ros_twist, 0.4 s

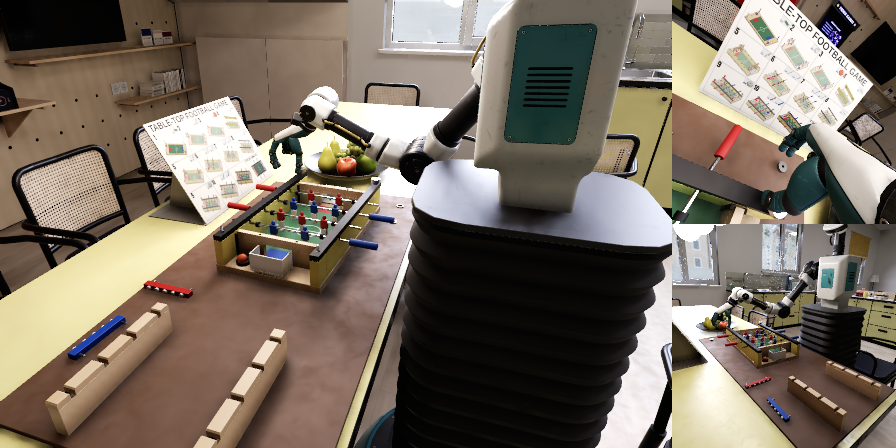R 591 -351 870, 5 -1 -100, 98 -17 5, 59, tips 20 8 125, 24 82 126, 7 82 125, -10 40 66, -22 39 60. Base. Camera 77 759 1286, 28 -85 -45, -95 -31 0

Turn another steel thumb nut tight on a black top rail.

twist: {linear: {x: 0.011, y: -0.045, z: 0.001}, angular: {x: 0.00, y: 0.00, z: 0.00}}
gripper: {position: 0.054}
thumb: {thumb_x: -0.009, thumb_y: 0.008, thumb_z: -0.001}
index: {index_x: 0.000, index_y: 0.000, index_z: 0.000}
middle: {middle_x: 0.000, middle_y: 0.000, middle_z: 0.000}
ring: {ring_x: 0.000, ring_y: 0.000, ring_z: 0.000}
little: {little_x: 0.000, little_y: 0.000, little_z: 0.000}
cmd_vel: {linear: {x: 0.000, y: 0.000}, angular: {z: 0.000}}
